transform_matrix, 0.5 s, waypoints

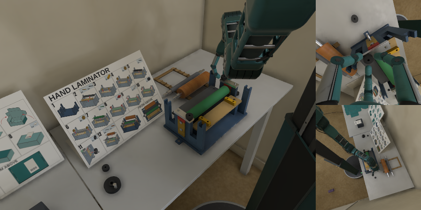R -10 -483 158, 5 14 -99, 35 92 15, 33, tips 0 -25 152, 22 12 152, -22 12 152. Base. Camera 253 296 695, 3 -75 -66, -100 2 -7
matrix: -0.935 0.351 0.053 -0.010 0.355 0.925 0.138 -0.483 0.000 0.148 -0.989 0.158; gripper: 0.033; thumb: 0.000 -0.025 0.152; index: 0.022 0.012 0.152; middle: -0.022 0.012 0.152
base: 0.000 0.000 0.000

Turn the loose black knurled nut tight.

matrix: -0.850 0.520 0.080 -0.011 0.526 0.840 0.134 -0.481 0.002 0.156 -0.988 0.158; gripper: 0.024; thumb: 0.000 -0.020 0.152; index: 0.018 0.010 0.152; middle: -0.018 0.010 0.152
